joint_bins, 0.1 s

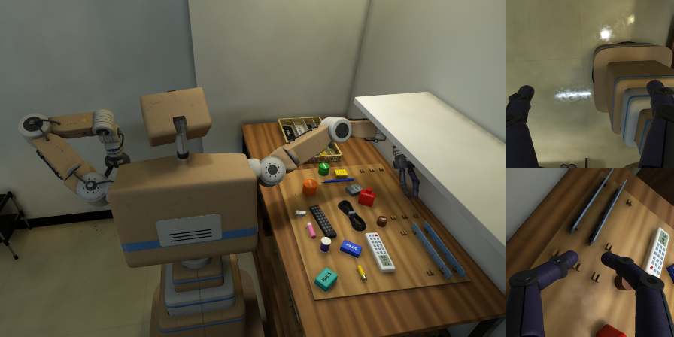R joints -39 122 -66 43 -64 66 -79, -42 -791 111, -73 -4 -68, -36 87 34, 26, tips 0 -22 146, 0 21 146. L joints 132 46 -99 135 -84 28 -90, 307 270 25, 0 0 -100, 0 -100 0, 126, tips 0 75 146, 0 -74 147. Torso joints 276. Base. Camera -799 -64 882, 78 -15 -60, -18 -98 1

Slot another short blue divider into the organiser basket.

142 124 124 130 125 119 127 52 128 128 128 128 128 128 128 128 128 128 128 128 128 255 128 128 128 128 128 128 128 128 128 128
